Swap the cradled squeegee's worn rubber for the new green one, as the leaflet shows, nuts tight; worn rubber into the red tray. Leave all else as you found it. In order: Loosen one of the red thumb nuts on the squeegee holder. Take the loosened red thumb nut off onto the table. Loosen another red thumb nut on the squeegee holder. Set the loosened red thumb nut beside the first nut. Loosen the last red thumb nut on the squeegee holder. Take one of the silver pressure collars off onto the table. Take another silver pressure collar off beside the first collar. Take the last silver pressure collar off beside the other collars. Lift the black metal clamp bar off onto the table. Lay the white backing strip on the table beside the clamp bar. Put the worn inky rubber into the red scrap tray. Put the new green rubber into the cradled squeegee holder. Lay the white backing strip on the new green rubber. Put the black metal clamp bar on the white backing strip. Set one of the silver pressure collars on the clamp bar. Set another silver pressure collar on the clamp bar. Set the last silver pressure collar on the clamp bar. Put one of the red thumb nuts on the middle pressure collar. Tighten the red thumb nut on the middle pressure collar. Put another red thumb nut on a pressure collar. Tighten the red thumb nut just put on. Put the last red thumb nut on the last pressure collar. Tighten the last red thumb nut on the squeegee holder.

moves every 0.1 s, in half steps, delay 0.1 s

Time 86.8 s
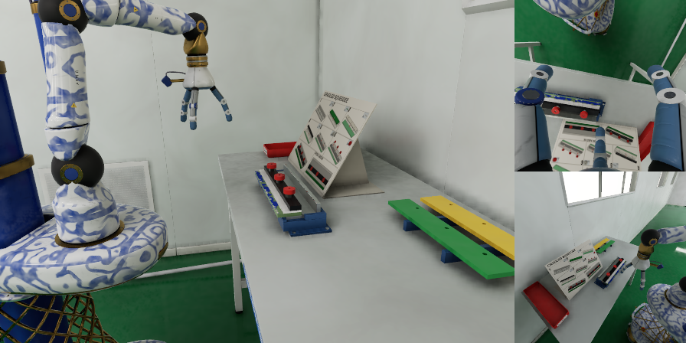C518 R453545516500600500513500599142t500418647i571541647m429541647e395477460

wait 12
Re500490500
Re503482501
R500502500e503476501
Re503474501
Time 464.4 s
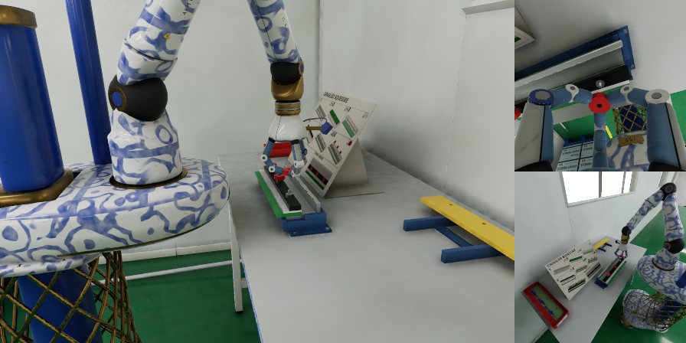C518 R513573464500600500436500423024t500479632i517509631m483509631e483450418

R500508500e512512487
R500510500e513512489
R500510500
R500510500
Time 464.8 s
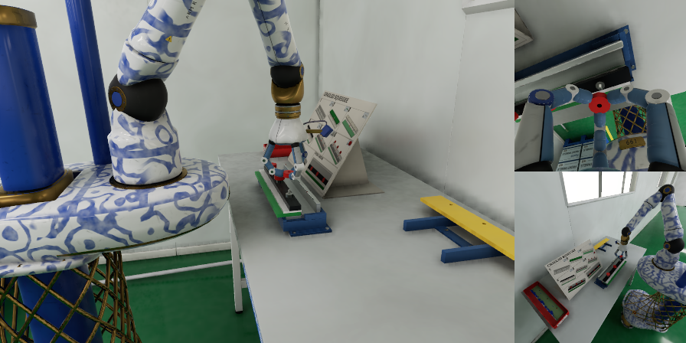C518 R513575464500600500436500423024t500479632i517509631m483509631e486452416

R500510500
R500510500
R500510500
R500510500
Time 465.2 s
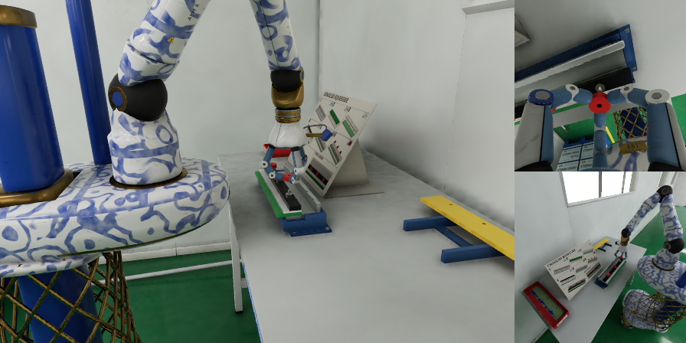C518 R513577464500600500436500423024t500479632i517509631m483509631e487453417

R499512498
R499512498
R500510500
R501510502
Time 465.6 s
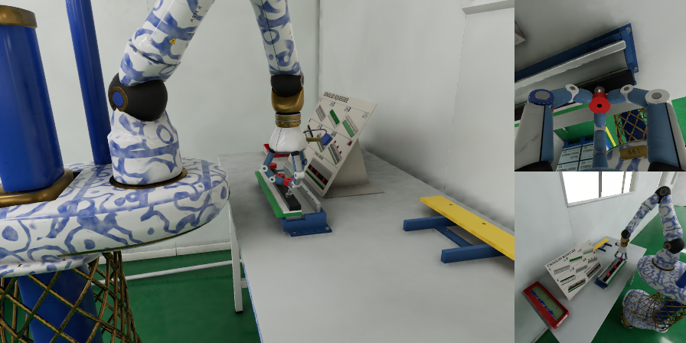C518 R513580464500600500436500423024t500479632i517509631m483509631e489454417

R500510500
R500510500
R500510500
R500510500
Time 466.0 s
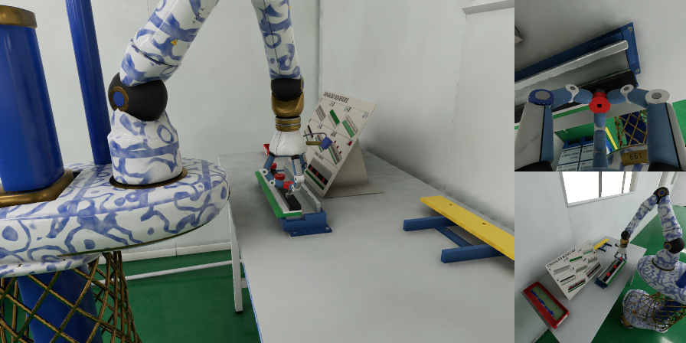C518 R513582464500600500436500423024t500479632i517509631m483509631e491456418

R500512500
R500510500
R500508500
R500506500
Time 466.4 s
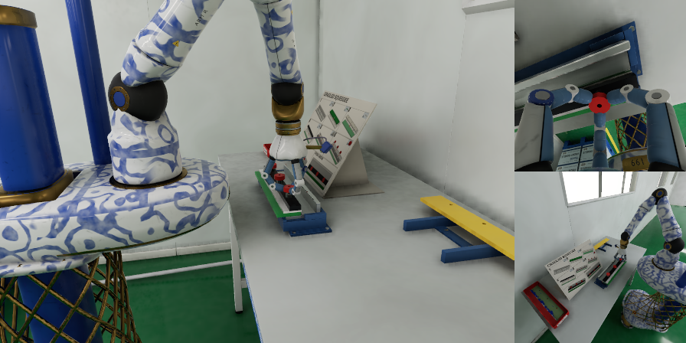C518 R513584464500600500436500423023t500479631i517509631m483509631e492457419

hold
hold
R498502501500504500500
R498504501501524502500i491496495m509495495
R500504500501550502500
